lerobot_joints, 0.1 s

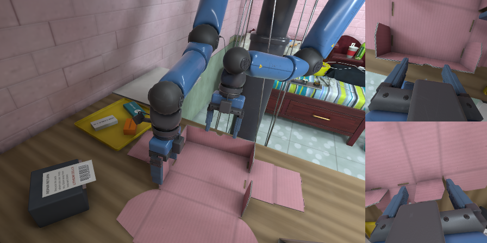R joints -2 33 54 0 -87 -88, 621 -200 848, 0 -1 -100, 100 0 0, 90. L joints -43 14 90 -7 -97 42, 437 -83 886, 18 0 -98, 0 -100 0, 80. Torso joints 743. Base. Camera 992 -31 1300, -77 -26 -58, -35 93 5
{"right_j1.pos": -1.6, "right_j2.pos": 32.8, "right_j3.pos": 54.4, "right_j4.pos": -0.3, "right_j5.pos": -87.2, "right_j6.pos": -88.3, "right_grip.pos": 96, "left_j1.pos": -43.1, "left_j2.pos": 13.7, "left_j3.pos": 90.3, "left_j4.pos": -6.9, "left_j5.pos": -96.7, "left_j6.pos": 41.7, "left_grip.pos": 85, "t1.pos": 743.0, "forward.pos": 0.0, "left.pos": 0.0, "turn_left.pos": 0.0}

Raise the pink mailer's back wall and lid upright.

{"right_j1.pos": -1.5, "right_j2.pos": 33.5, "right_j3.pos": 52.9, "right_j4.pos": -0.2, "right_j5.pos": -86.6, "right_j6.pos": -88.4, "right_grip.pos": 96, "left_j1.pos": -42.9, "left_j2.pos": 14.0, "left_j3.pos": 88.2, "left_j4.pos": -6.4, "left_j5.pos": -95.3, "left_j6.pos": 41.7, "left_grip.pos": 85, "t1.pos": 742.1, "forward.pos": 0.0, "left.pos": 0.0, "turn_left.pos": 0.0}
